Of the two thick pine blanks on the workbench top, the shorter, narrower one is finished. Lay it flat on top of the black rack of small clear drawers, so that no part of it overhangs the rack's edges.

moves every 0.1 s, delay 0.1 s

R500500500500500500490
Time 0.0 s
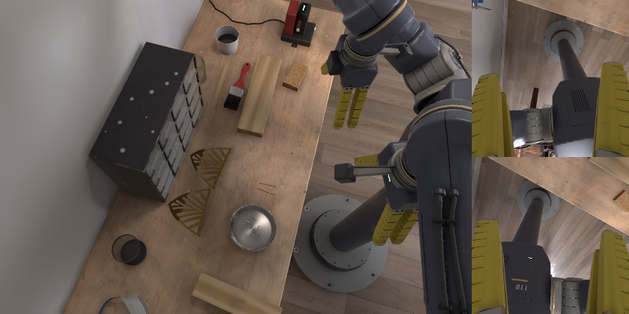C567 R554664360500600500491500600110e543633440 L561650298500600500491500600110e569625219

R497505498
R492512495
R485521490500501500500
R480528484
R477532479499502500500
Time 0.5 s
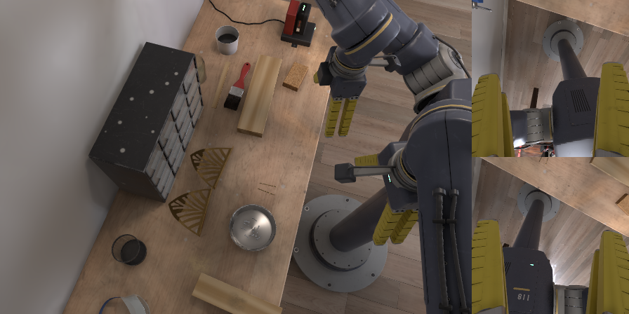C567 R549671357500600500492500600110e540636439 L561650298500600500491500600110e569625219

R475534474499504500500
R476535472499505501500
R477534470498505501500
R478533468498505501500
R478533467498506501500
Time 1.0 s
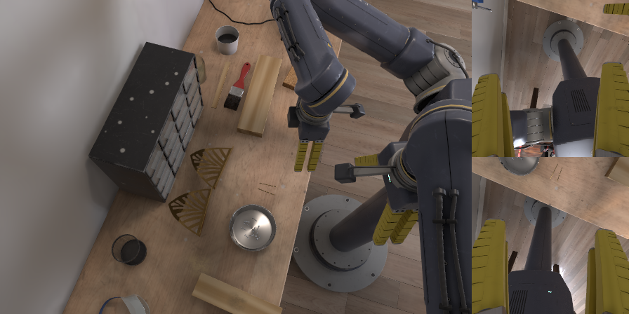C567 R536690342501600499500501600100e530648428 L561650298500600500491500600110e569625219

R478532466498506501500e484525472
R478532467498506501500e486526471
R479532466498506501500
R480531464498506501500
R480530464499506501500
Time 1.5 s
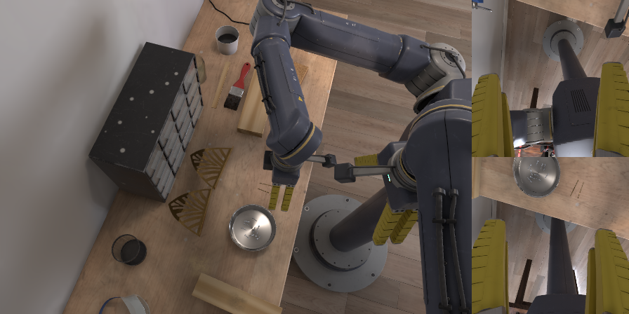C567 R525708323500600497512503599100e522661412 L561650298500600500491500600110e569625219

R480530464499506501500
R480531463498506501500
R481531463498506501500
R481530463498506501500e497526468
R482530463498506501500
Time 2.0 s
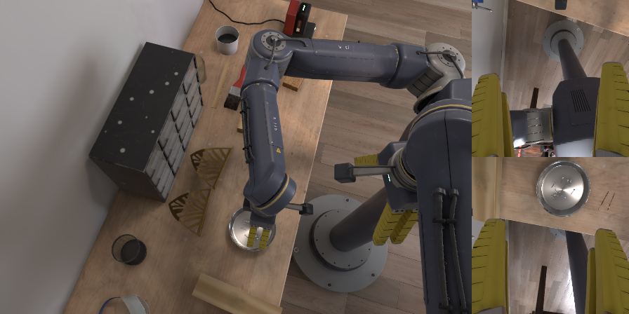C567 R513727301500600495524505597100e518675390 L561650298500600500491500600110e569625219

R482531463498506501500
R482531463498506502500
R482531463498506502500
R482531463498506502500
R483531463498505501500
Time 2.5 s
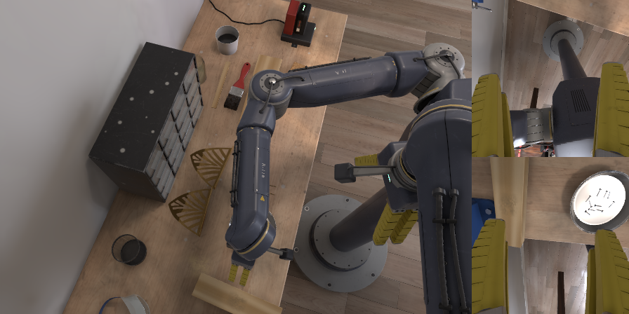C567 R504742283498600493534507594100e519684374 L561650298500600500491500600110e569625219

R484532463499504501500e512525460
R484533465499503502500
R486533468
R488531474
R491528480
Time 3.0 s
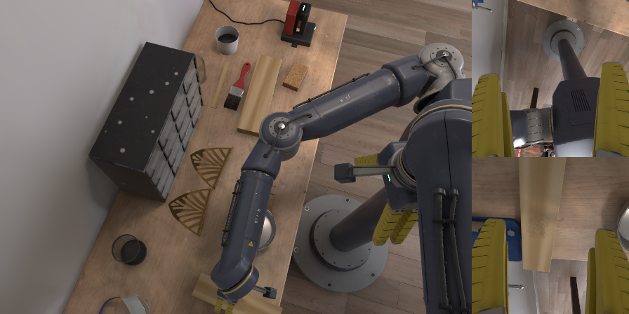C567 R495762263497600493539508592100e528698348 L561650298500600500491500600110e569625219

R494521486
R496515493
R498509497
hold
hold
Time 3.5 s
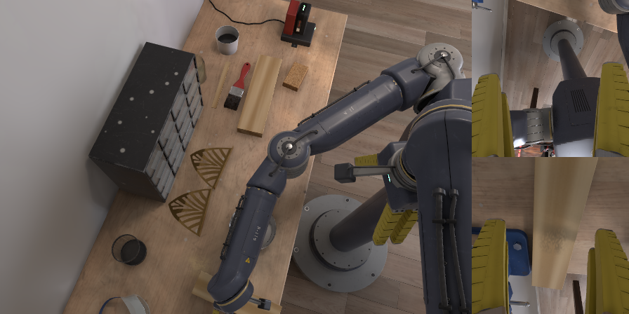C567 R494770259497600492539508592100e532703342 L561650298500600500491500600110e569625219

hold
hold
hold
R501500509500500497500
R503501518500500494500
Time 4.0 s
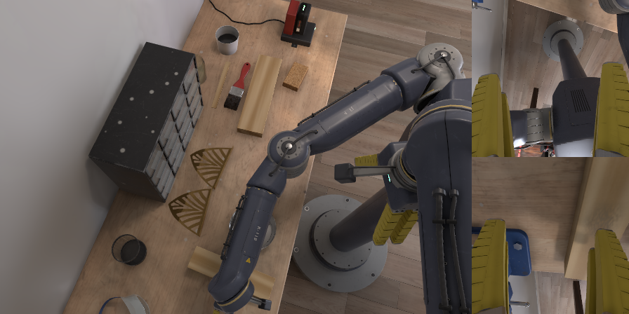C567 R494769260497600492538509592100e532703342 L561650298500600500491500600110e569625219

R504503526500499490500
R506507528501498488500
R505516522501498489500
R503525513501499492500
R502527506
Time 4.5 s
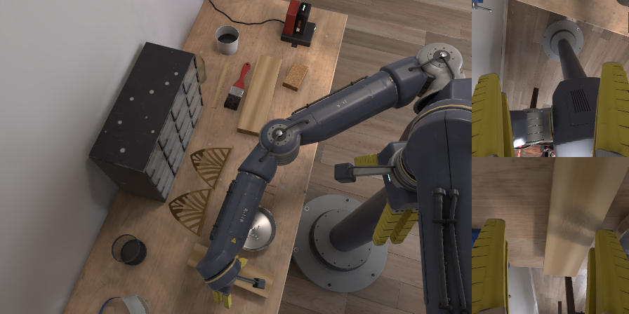C567 R496775272514599493537501593100e527706352 L561650298500600500491500600110e569625219

R501526502
R500528500
R498526498
R499510499
hold
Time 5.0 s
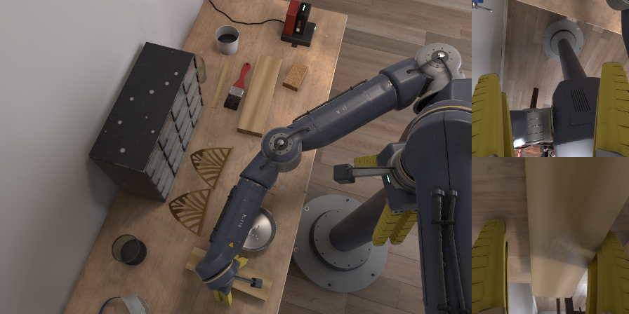C567 R496785273517598495537499593100e529712349 L561650298500600500491500600110e569625219

hold
hold
hold
R500500500500500500460
R500500500500500500460
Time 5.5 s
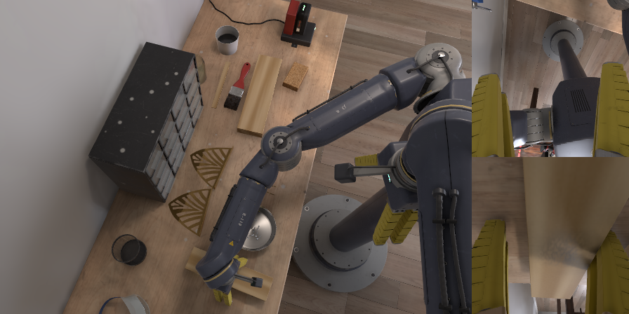C567 R496785273516598494537500593100e529712350 L561650298500600500491500600110e569625219

R500500500500500500460
Re500504501
R500500500500500500460
R500500499500500500460
R500500499500500500460
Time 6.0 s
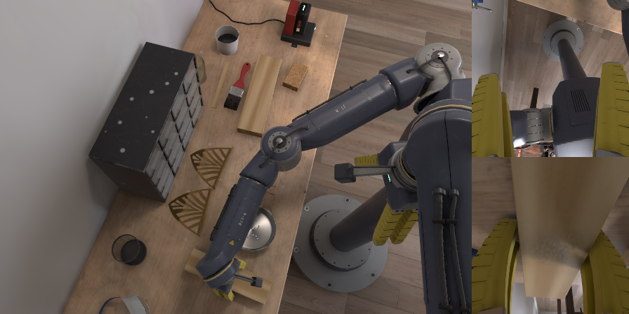C567 R496785273516598494538500593071e529713351 L561650298500600500491500600110e569625219

R500500500500500500490
R500500500499500500490
R500500500499500500490
hold
hold
hold
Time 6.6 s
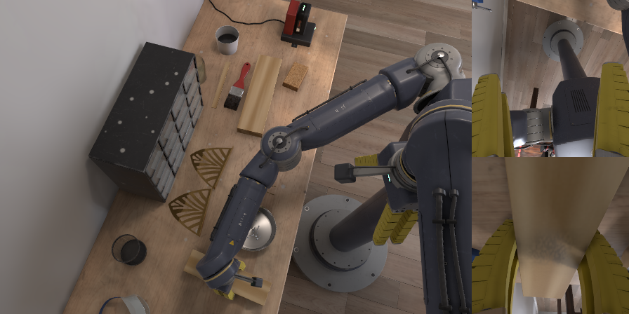C567 R496785273516598493538500593067e529713351 L561650298500600500491500600110e569625219

hold
R500490500
R500478500500500500500
R499465502
R498455503
R497449505
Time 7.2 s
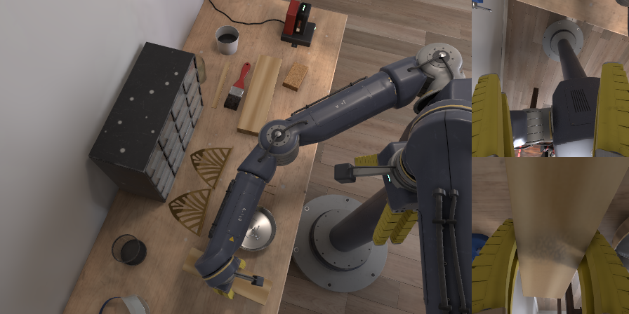C567 R496771274516599493537501593067e526705354 L561650298500600500491500600110e569625219

R497448507
R495448510500502500500
R493448513500505499500e494471514
R492449516500509499500
R491452518501512500500
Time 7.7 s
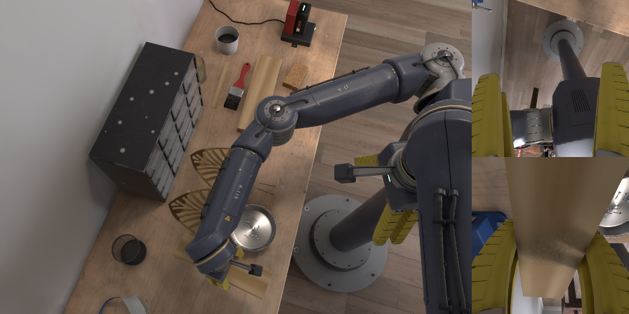C567 R493746279516598492543501590067e523691360 L561650298500600500491500600110e569625219

R490455520501515500500
R489459522500517500500
R487462524500517500500
R487464526500517500500
R486467528500517500500e497486525
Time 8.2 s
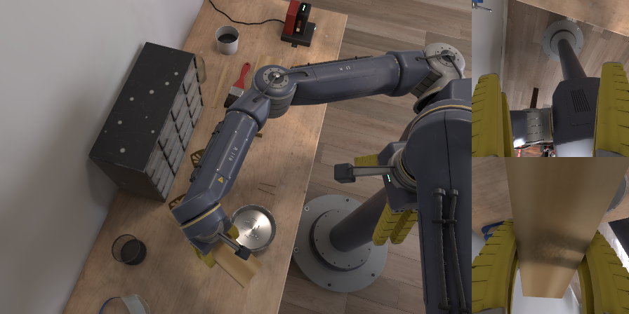C567 R487723291512598488568501573067e520677372 L561650298500600500491500600110e569625219

R485469530500517500500
R484472532500518499500
R483474533500518500500
R482477535501517500500
R482479536501517500500
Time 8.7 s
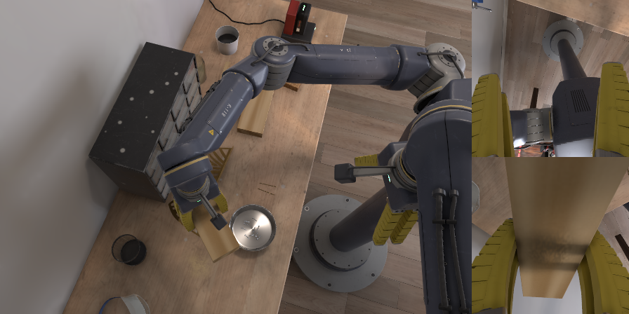C567 R479708308508598484589501546067e519670387 L561650298500600500491500600110e569625219

R481481537500517500500
R481484538500517500500
R480487539500517500500
R480488539501517500500e502497523
R480490540501518500500
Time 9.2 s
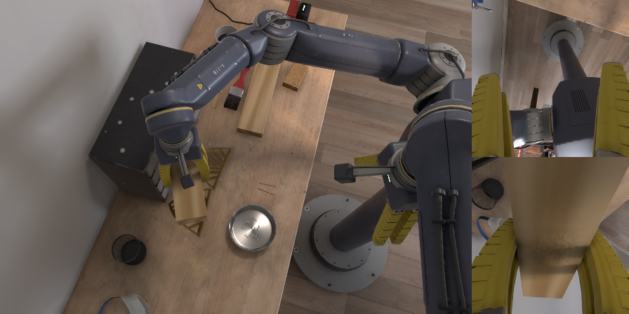C567 R468699329502598482599500515067e520665402 L561650298500600500491500600110e569625219

R480493540501518500500
R480495541500517500500
R479496542500517500500
R478498545501515500500
R477500546501512501500
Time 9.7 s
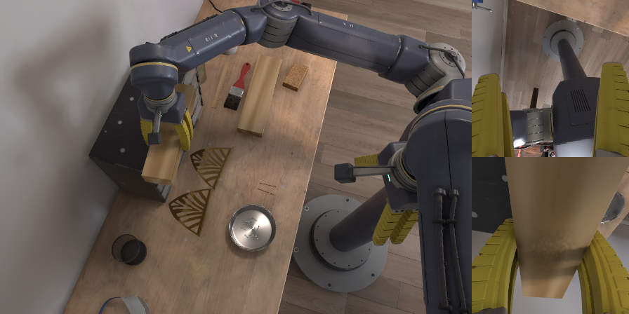C567 R456696352497598482598499481067e521664414 L561650298500600500491500600110e569625219

R477503547500508501500
R477505546500504500500
R478507544501502500500
R479508541
R482510535
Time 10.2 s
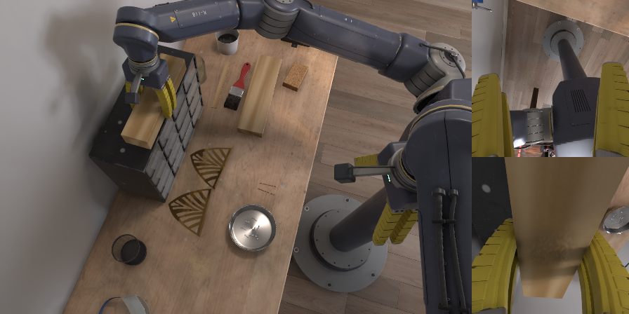C567 R444700377495598483596499471067e523664421 L561650298500600500491500600110e569625219

R486511527
R492510517
R496508510
R498504504
R499501501
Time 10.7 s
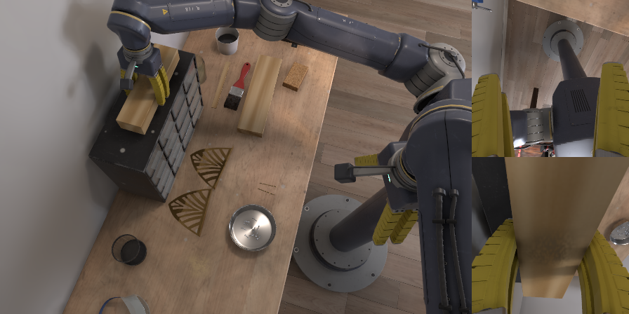C567 R439705388495598483596500471067e522666422 L561650298500600500491500600110e569625219

hold
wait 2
R500501500
R500503500
R500504500
R501504500
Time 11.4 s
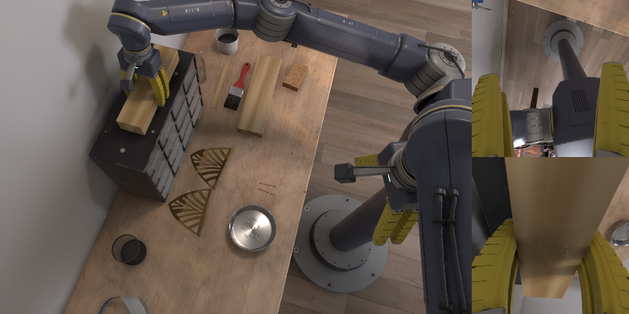C567 R438706388495599484596500471067e522667422 L561650298500600500491500600110e569625219

R501503500
R501503500
R500502500e499506501
R500502500e499506501
R500503500
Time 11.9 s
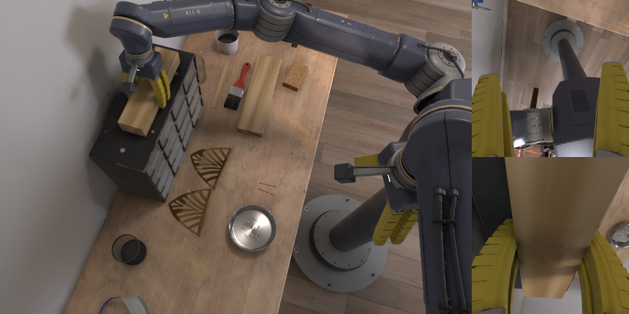C567 R438709389495598483596500471067e522669423 L561650298500600500491500600110e569625219

R500502500
R500502499
R500502500
R500499500
hold
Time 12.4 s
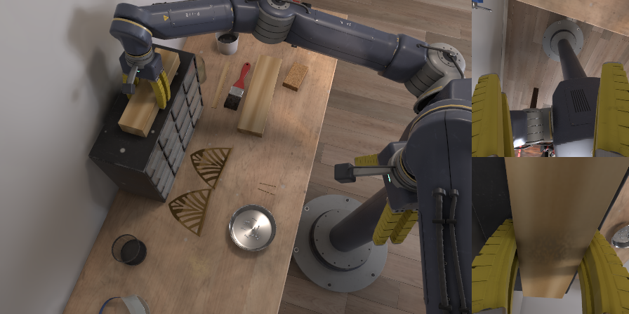C567 R438710389495599483596500471067e522670423 L561650298500600500491500600110e569625219

hold
hold
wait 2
R500500500500500500528
hold
hold
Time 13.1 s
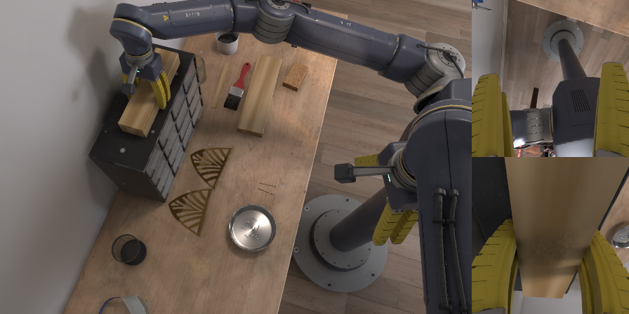C567 R438710389495599484596500471067e522670423 L561650298500600500491500600110e569625219

hold
hold
hold
R500499500
R500492500
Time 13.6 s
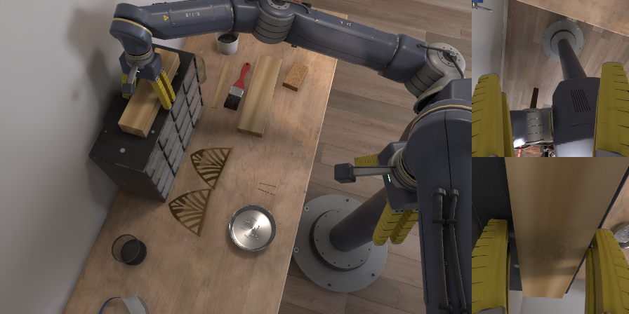C567 R438710389495599484596500471096e522670423 L561650298500600500491500600110e569625219

R501482500
R503472500
R508466500
R518466500
R527469500
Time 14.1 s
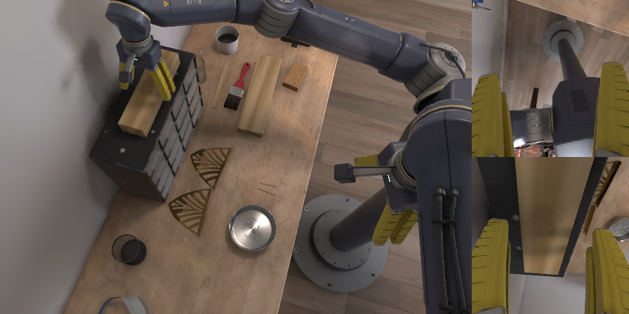C567 R441697388495598484596500471096e523663421 L561650298500600500491500600110e569625219

R529474500
R527479499
R522484500
R516489501
R508494500
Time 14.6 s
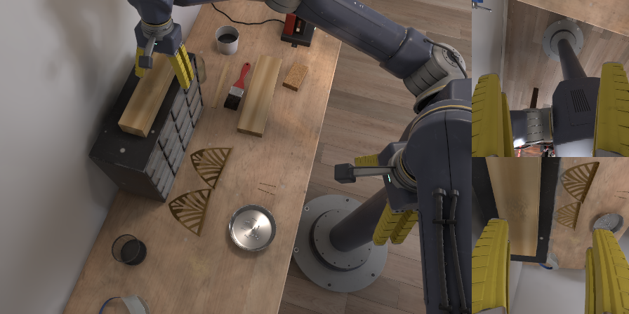C567 R455684388494599484596501471096e529656435 L561650298500600500491500600110e569625219

R503498499
hold
hold
hold
hold
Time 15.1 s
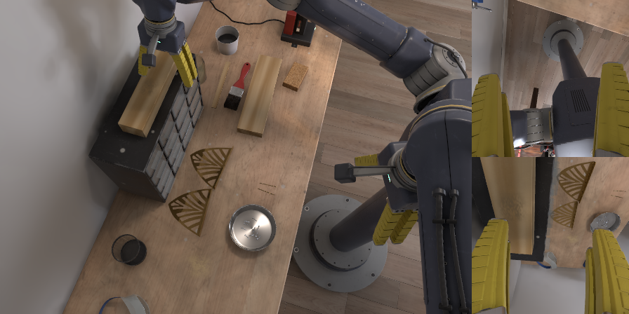C567 R456683388495599484596500471096e530656436 L561650298500600500491500600110e569625219

hold
hold
hold
hold
hold
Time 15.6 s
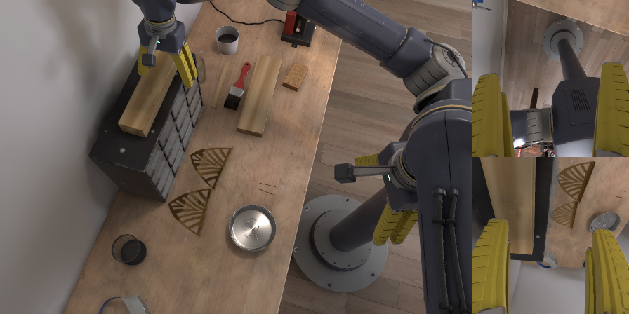C567 R456683388495599484596500471096e530656436 L561650298500600500491500600110e569625219

done
